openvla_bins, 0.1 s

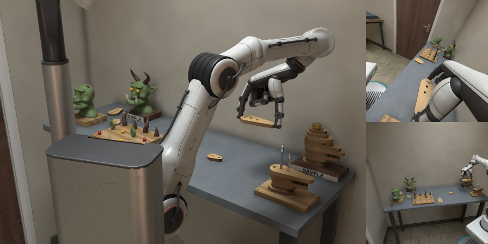R 244 -14 1319, -16 97 15, -75 -22 62, 84, tips 22 -6 176, 21 135 179, 9 64 89, -15 61 79, -31 60 72. Base. Camera 1513, -1 -94 -35

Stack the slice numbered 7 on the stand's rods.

128 128 128 128 128 128 129 128 128 128 128 128 128 128 128 128 128 128 128 128 128 128 120 109 128
